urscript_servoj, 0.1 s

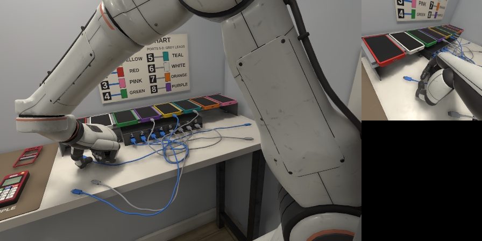R joints -48 19 105 -70 71 126, 579 330 -1, 36 20 -91, 48 -87 0, 0, tips 25 52 154, 26 81 156, 9 61 99, -14 57 87, -30 56 80. Torso joints 310. Base. Camera -71 268 343, 87 -34 -36, -39 -92 -7
servoj([-0.8393, 0.3271, 1.8248, -1.2302, 1.2343, 2.1983])
rq_move(255)
set_thumb([0.025, 0.052, 0.154])
set_index([0.026, 0.081, 0.156])
set_middle([0.009, 0.061, 0.099])
set_ring([-0.014, 0.057, 0.087])
set_little([-0.030, 0.056, 0.080])
set_torso([0.310])
set_base([0.000, 0.000, 0.0000])

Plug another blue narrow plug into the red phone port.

servoj([-0.8388, 0.3277, 1.8237, -1.2285, 1.2347, 2.1957])
rq_move(250)
set_thumb([0.024, 0.049, 0.154])
set_index([0.025, 0.085, 0.157])
set_middle([0.009, 0.061, 0.103])
set_ring([-0.014, 0.057, 0.092])
set_little([-0.030, 0.056, 0.084])
set_base([0.000, 0.000, 0.0002])
